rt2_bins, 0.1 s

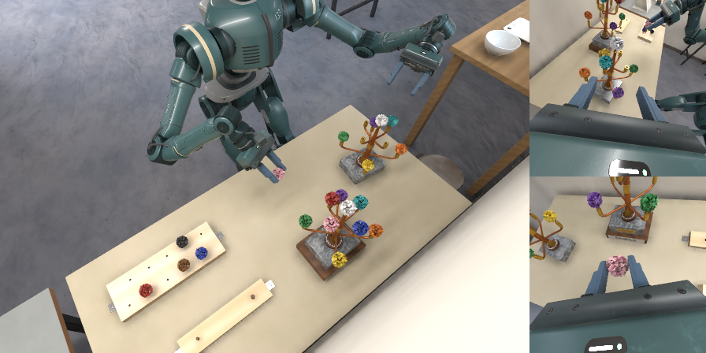R 484 -265 197, 68 24 -69, 33 -94 0, 36. L 538 208 270, 14 -86 -49, -99 -16 1, 70. Base. Camera 834 -591 945, -42 33 -85, 65 76 -3

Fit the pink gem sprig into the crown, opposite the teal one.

0 133 145 134 129 128 135 201 128 128 128 128 128 128 93 128 128 128
